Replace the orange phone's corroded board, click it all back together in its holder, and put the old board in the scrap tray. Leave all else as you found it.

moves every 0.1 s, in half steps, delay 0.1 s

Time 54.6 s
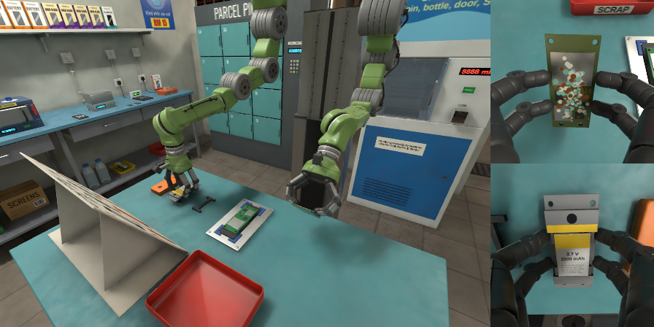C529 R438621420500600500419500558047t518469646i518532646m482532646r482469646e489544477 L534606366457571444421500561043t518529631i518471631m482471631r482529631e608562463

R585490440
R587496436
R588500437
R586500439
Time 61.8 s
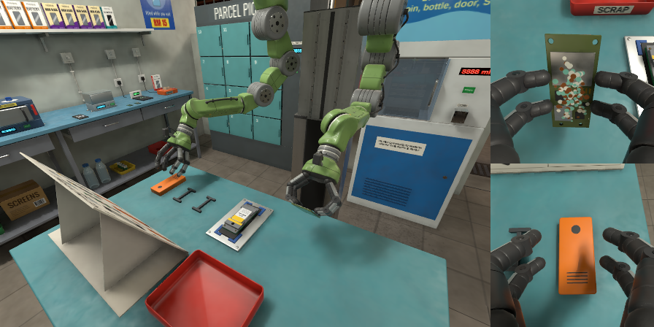C529 R420611440461573444419501558067t518458646i518542646m482542646r482458646e513560510 L534605366457570444421500561043t518529631i518471631m482471631r482529631e608563463

hold
hold
hold
hold
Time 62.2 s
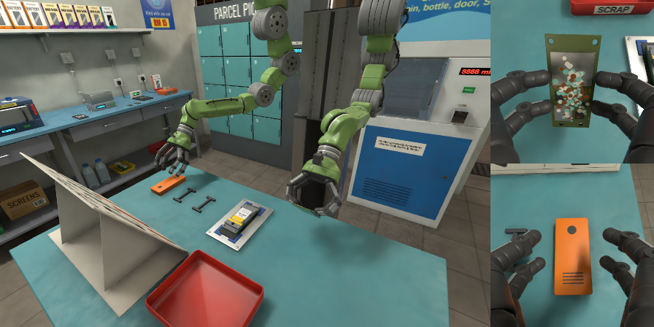C529 R419611440459572444419500558067t518458646i518542646m482542646r482458646e513560510 L534605366457570444421500561043t518529631i518471631m482471631r482529631e608563463

R503498500
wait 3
R494516489
R484534479
R484538479
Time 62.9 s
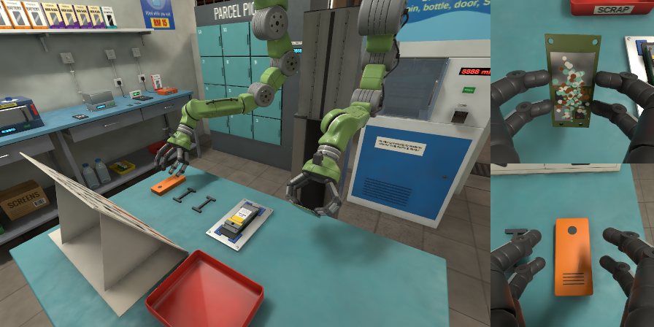C529 R419612439459572444419500558067t518458646i518542646m482542646r482458646e513561510 L534605366457570444421500561043t518529631i518471631m482471631r482529631e608563463

R491534489t500503500i500497500m500497500r500503500
R498530497t500505500i500495500m500495500r500505500
R501526502t500505500i500495500
R504514502t500505500i500495500m500495500r500505500
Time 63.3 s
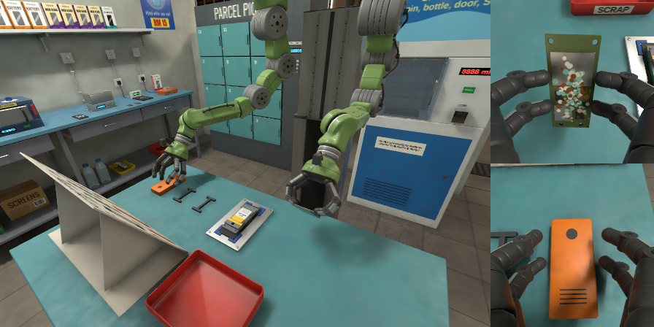C529 R416620436460572444419500558063t518461646i518540646m482539646r482460646e509562507 L534606366457571444421500561043t518529631i518471631m482471631r482529631e608563463

R504506502t500505500i500495500m500495500r500505500
Ri500495500m500495500
hold
Rt500507498i500489498m500488498r500512498
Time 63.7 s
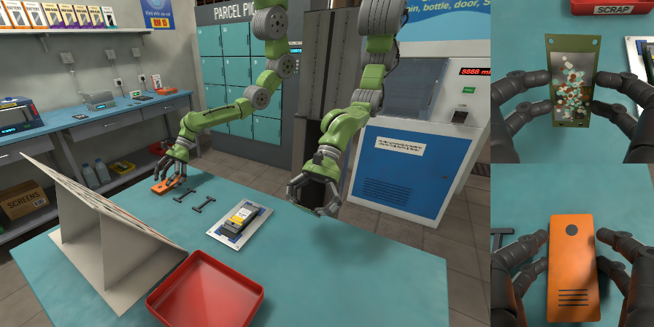C529 R416623436459572444419500558051t518467646i518534646m482535646r482464646e509563507 L534605366457570444421500561043t518529631i518471631m482471631r482529631e608563463

Rt500512497i500482496m500480496r500520496
Ri500485496r500520496
Rt500494502i500508502m500497501r500503501
R501494502r500504501
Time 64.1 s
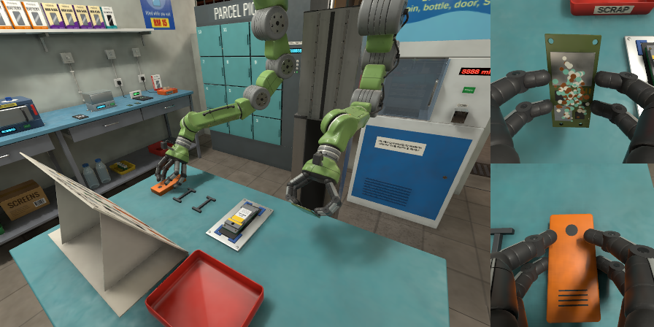C529 R416623436459572444419500558024t518478644i518518643m482534646r482465646e509563507 L534605366457570444421500561043t518529631i518471631m482471631r482529631e608563463

R503468500m500496500
R506442495r500506500
R535444473m500494499
R568462450r500507499
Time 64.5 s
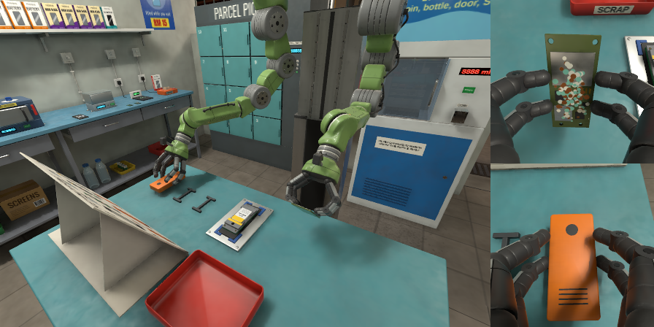C529 R417616436459572444419500558047t518468647i518531647m482535647r482465647e510561508 L534606366457571444421500561043t518529631i518471631m482471631r482529631e608563463

R585482437m500493499
R589492432m500492499r500508499
R590500431
R590500431m500491498r500509498
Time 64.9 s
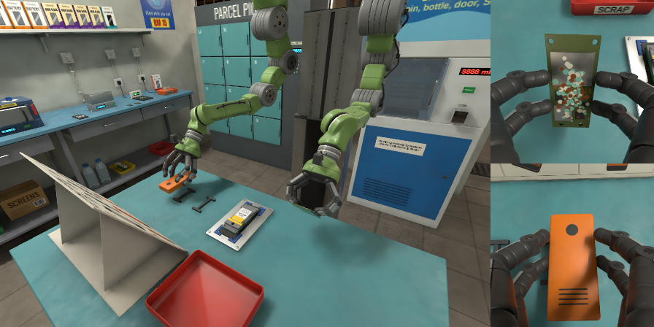C529 R433612423459572444419499559047t518468647i518531647m482535647r482465647e516560509 L534605366457570444421500561043t518529631i518471631m482471631r482529631e608563463

R592502432
R592500432m500490498r500510498
R592500432
R592500432m500489498r500511498
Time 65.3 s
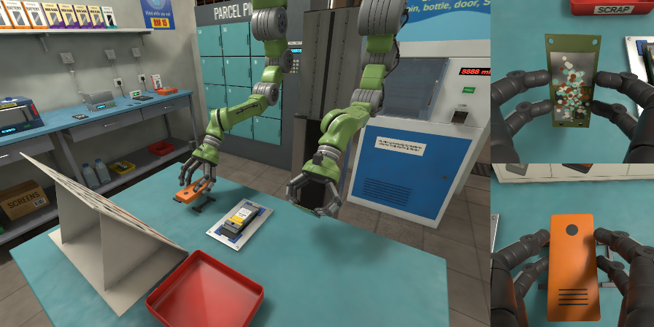C529 R452612408459572444419499559047t518468647i518531647m482535647r482465647e519560508 L534606366457571444421500561043t518529631i518471631m482471631r482529631e608563463

R590498431
R592500432m500488498r500512497
R590500433
R584500438m500487498r500513497
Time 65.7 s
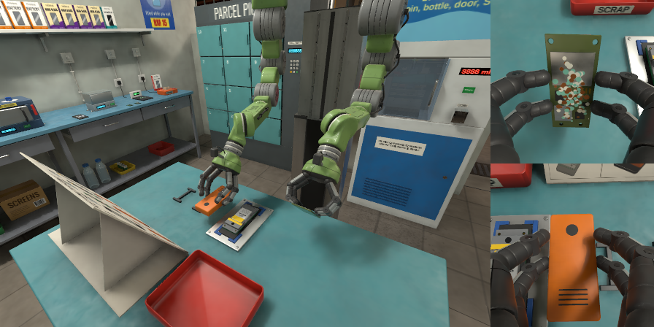C529 R471612393459572444419499559047t518468647i518531647m482535647r482465647e519560502 L534605366457570444421500561043t518529631i518471631m482471631r482529631e608563463

R563500454
R541498471m500486498
R520498487r500514498
Rm500485497
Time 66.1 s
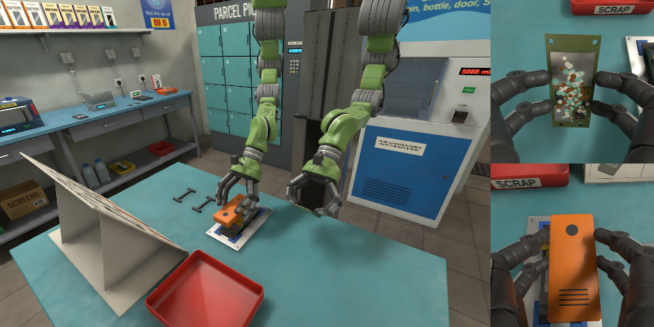C529 R485613383459572444419499559047t518468647i518531647m482535647r482466646e521559494 L534606366457571444421500561043t518529631i518471631m482471631r482529631e608563463

Rr500515497
Rm500484497r500515497
Rr500516497
Rm500483497
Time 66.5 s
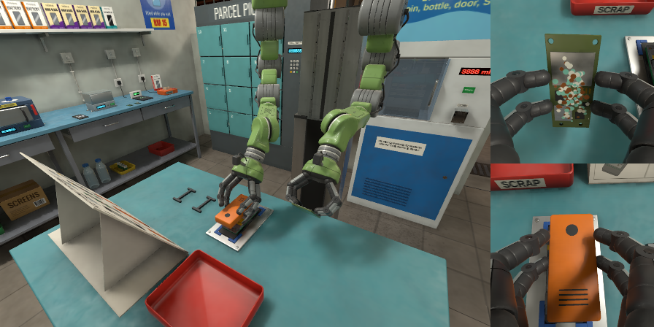C529 R486613382459572444419500558047t518468647i518531647m482535647r482466647e521559493 L534605366457570444421500561043t518529631i518471631m482471631r482529631e608563463

R500500503r500517497
hold
R498498504m500482496
Rr500518497
hold
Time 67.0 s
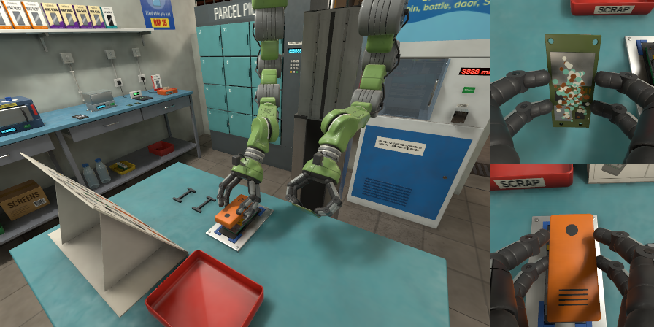C529 R485613382459572444419500558047t518468647i518531647m482534647r482466647e521559494 L534606366457570444421500561043t518529631i518471631m482471631r482529631e608563463

Rm500481496r500519496
R510500500498500501500
R523504497m500480496r500520496
R525508496498500501500
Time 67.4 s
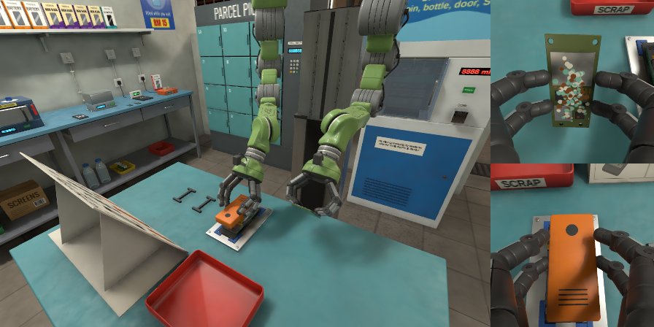C529 R486613382459571443419500558047t518468647i518531647m482534647r482466647e521559494 L534606366457570444421500561043t518529631i518471631m482471631r482529631e608563463

R514512499
R506514501m500479495r500521495
R501514502
R500514503r500522495
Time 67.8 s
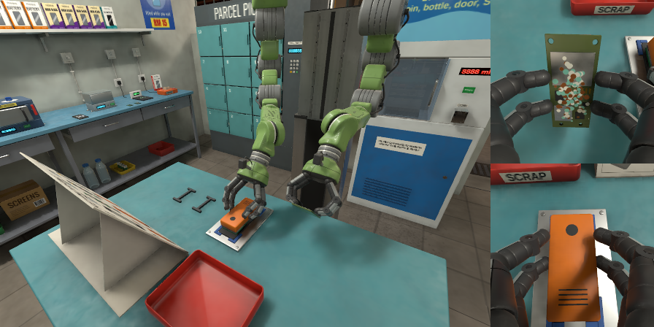C529 R489616381459571443419499558047t518468647i518531647m482534647r482466647e522560493 L534606366457570444421500561043t518529631i518471631m482471631r482529631e608563463

R500516503m500478495
R500516503
R500514503m500477495r500523495
R500510503m500477494r500523494
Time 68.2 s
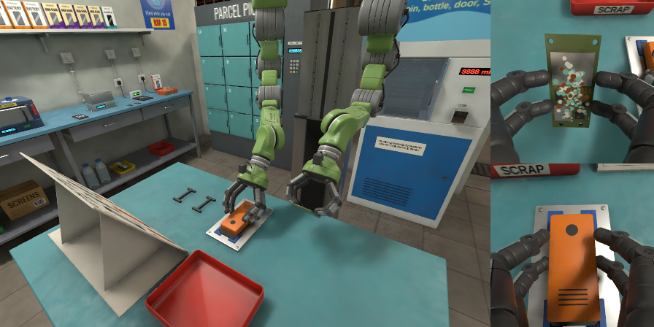C529 R489619381459571443419499558047t518468647i518531647m482534647r482466647e522561493 L534606366457570444421500561043t518529631i518471631m482471631r482529631e608563463

hold
R501508504m500476494r500523494
Rr500524494
Rm500475494
R501504504
R501500504
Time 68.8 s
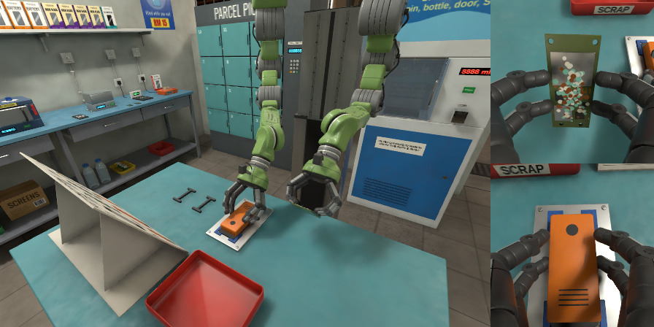C529 R489619381459571443419500558047t518468647i518531647m482534647r482466647e522561493 L534605366457570444421500561043t518529631i518471631m482471631r482529631e608563463

R500496503r500525494
R500494503m500474493r500525493
hold
R501494502m500473493r500526493
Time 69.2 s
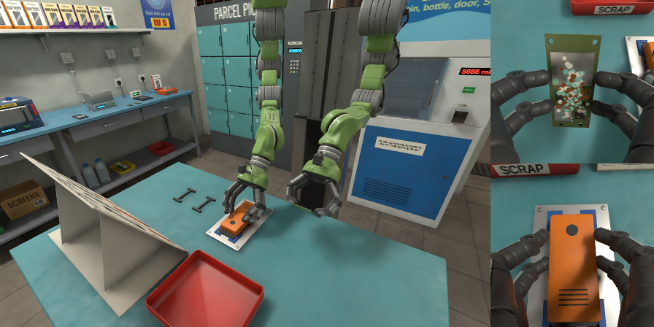C529 R489619381459571443419499558047t518468647i518531647m482534647r482466647e522561493 L534606366457571444421500561043t518529631i518471631m482471631r482529631e608563463

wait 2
Rm500472493r500527493
R501498502m500472492
R501502502r500527492
Rt500494500i500506500m500477494r500522494
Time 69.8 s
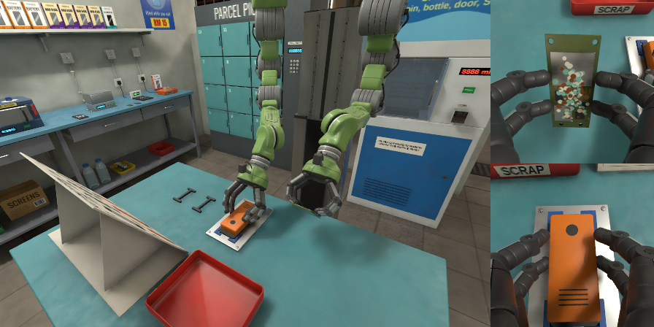C529 R489619381459571443419499558047t518468647i518531647m482534647r482466647e522561493 L534606366457570444421500561043t518529631i518471631m482471631r482529631e608563463

Rt500490500i500511500m500482495r500517495
Rm500484496r500515496
R500500503m500485496r500514496
Ri500502500m500486497r500513497
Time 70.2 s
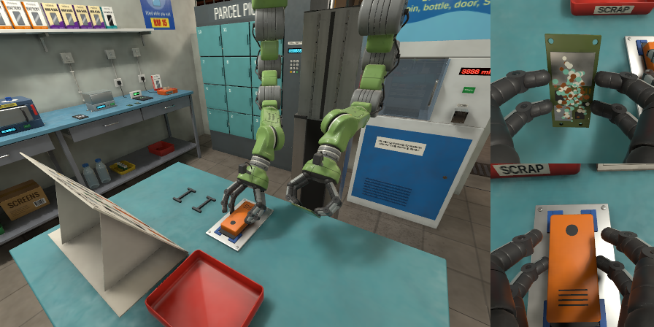C529 R489619381459571443419499558066t518459647i518541647m482534646r482466646e522561493 L534606366457570444421500561043t518529631i518471631m482471631r482529631e608563463

Rm500488497r500511497
Rm500490497r500510498
Rm500491498r500509498
Rm500492498r500508499
Rm500494499r500507499
Rm500495499r500505499
Rm500496500r500504500
Rm500498500r500503500
Rm500499500r500502500
Rm500500501r500501500
R501498502m500501500r500499500
Rm500502500
Rm500503500r500498500
Rm500504500r500496500
Rm500504500r500495500
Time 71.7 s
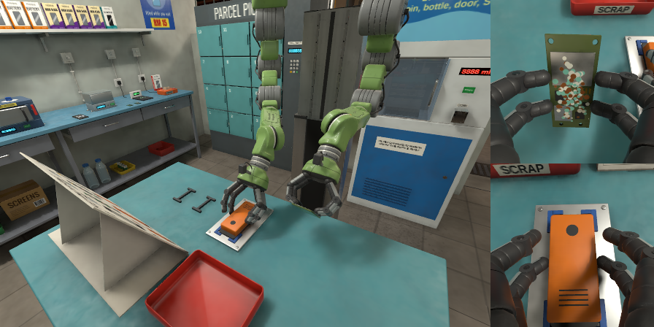C529 R489619381459571443419499558067t518458647i518542647m482538646r482463646e522561493 L534606366457570444421500561043t518529631i518471631m482471631r482529631e608563463

R501482504 L498486504
R499454506 L493462510
R493428518t500495500i500505500m500506500r500494500 L488436517
R485414539498500501500t500489500i500510500m500511501r500489501e500492543 L484412522500498500500
